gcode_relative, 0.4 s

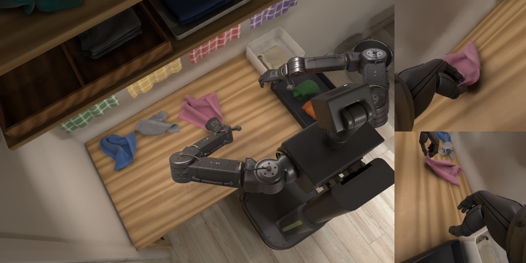R 473 -120 937, 0 0 -100, 71 71 0, 44, tips 13 11 105, 17 67 106, 3 67 106, -11 68 102, -24 69 92. L 461 191 858, 8 0 -100, -100 5 -8, 3, tips 15 -33 102, 18 -49 105, 3 -50 104, -10 -44 102, -24 -46 91. Base. Camera -59 452 2288, 36 -11 -93, -52 -85 -10

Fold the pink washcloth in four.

T1 G91 G1 X0.0 Y0.0 Z0.0 A0.0 B0.0 C0.0 S44.0
T2 G91 G1 X-42.5 Y-21.3 Z2.3 A-0.1 B-0.6 C-2.0 S0.0
